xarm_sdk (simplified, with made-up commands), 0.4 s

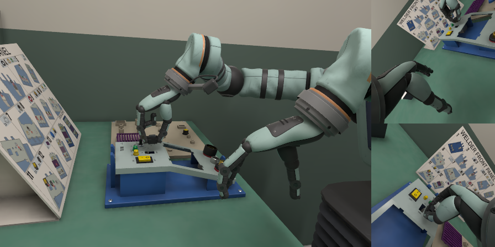R 645 -97 91, 0 -1 -100, 99 11 0, 7, tips 13 25 104, 13 52 105, 5 38 52. L 504 133 103, 0 0 -100, -99 15 0, 81, tips 13 10 103, 17 -88 105, 3 -88 105. Base. Camera 661 447 294, -15 -94 -29, -99 13 7
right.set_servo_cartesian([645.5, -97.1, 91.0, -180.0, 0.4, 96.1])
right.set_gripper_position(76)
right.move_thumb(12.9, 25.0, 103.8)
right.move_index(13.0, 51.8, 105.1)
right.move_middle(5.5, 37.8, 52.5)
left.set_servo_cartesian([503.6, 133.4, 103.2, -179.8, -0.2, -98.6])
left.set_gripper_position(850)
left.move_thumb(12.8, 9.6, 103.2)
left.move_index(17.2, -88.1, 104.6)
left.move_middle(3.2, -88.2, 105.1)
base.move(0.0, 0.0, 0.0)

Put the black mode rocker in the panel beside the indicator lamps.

right.set_servo_cartesian([649.0, -88.7, 85.6, -180.3, 0.1, 96.1])
right.set_gripper_position(0)
right.move_thumb(14.0, 35.1, 100.7)
right.move_index(15.2, 40.7, 101.3)
right.move_middle(5.5, 37.8, 52.4)
left.set_servo_cartesian([503.5, 133.1, 103.3, -179.8, -0.2, -98.6])
left.move_thumb(12.6, 10.4, 103.1)
left.move_index(17.3, -88.1, 104.6)
left.move_middle(3.3, -88.3, 104.9)
